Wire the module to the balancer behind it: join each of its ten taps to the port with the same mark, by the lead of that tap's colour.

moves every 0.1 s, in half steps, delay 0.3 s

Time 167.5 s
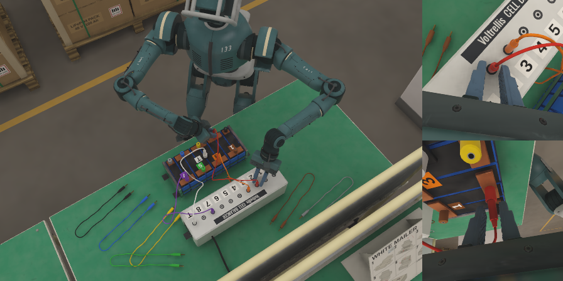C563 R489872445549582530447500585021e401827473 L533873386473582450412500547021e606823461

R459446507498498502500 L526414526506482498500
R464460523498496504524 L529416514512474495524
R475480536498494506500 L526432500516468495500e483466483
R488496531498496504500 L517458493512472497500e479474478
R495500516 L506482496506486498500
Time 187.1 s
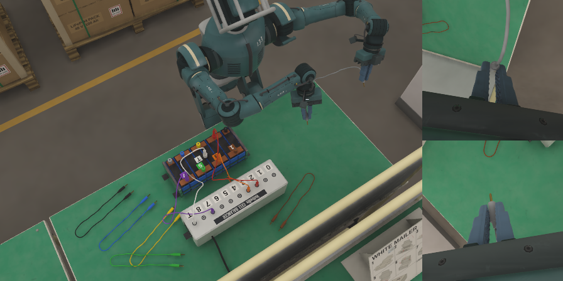C563 R582843445515595473401515496011e507806430 L640828479497592461588521543011e640813567

hold
hold
B500499497
B499497488
B497494475
B495491462
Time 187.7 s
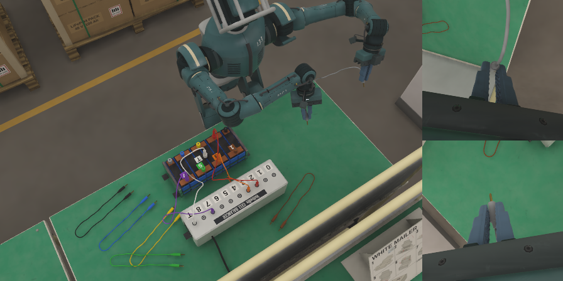C563 R582843445515595472401515496011e506807430 L640828479497592461588522543011e640813566

B494489450
B493487441
B493485434
R498500500 B492483429
B491483426
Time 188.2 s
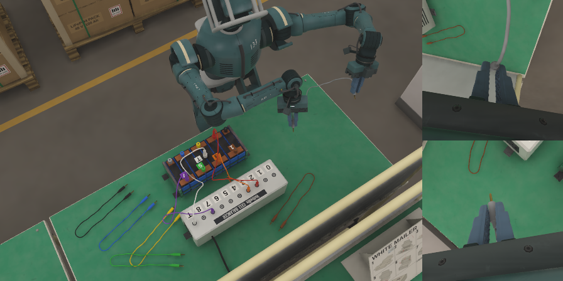C563 R562843434511595470402515512011e485807431 L624828459491592462593522529011e638813545

B491483426
B491483428
B492485433
B493487440
B494488449
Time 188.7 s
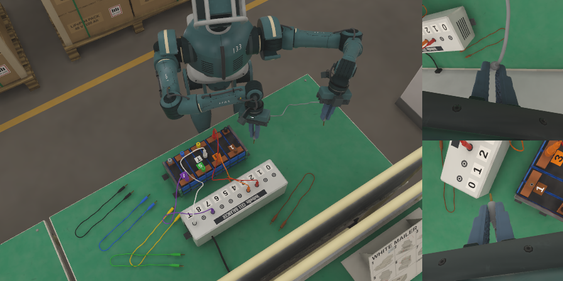C563 R522843424503595469409515538011e447807442 L589828430481592466598521502011e626813510

B496490460
B497494472
B498497485
B500499493
B503499489
